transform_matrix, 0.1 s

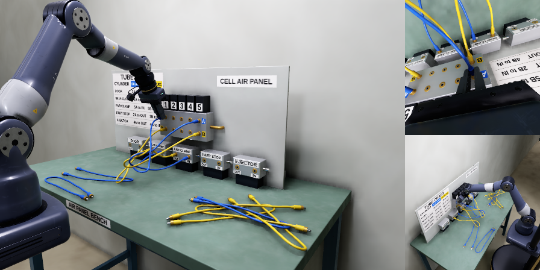R 688 149 228, 46 2 -89, -4 100 0, 11. Base. Camera -146 -756 390, 76 62 -20, 63 -77 -1
matrix: -0.886 -0.036 0.462 0.688 -0.031 0.999 0.017 0.149 -0.462 0.001 -0.887 0.228; gripper: 0.011
base: 0.000 0.000 0.000

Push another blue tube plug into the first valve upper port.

matrix: -0.884 -0.035 0.465 0.698 -0.030 0.999 0.018 0.150 -0.466 0.002 -0.885 0.230; gripper: 0.000
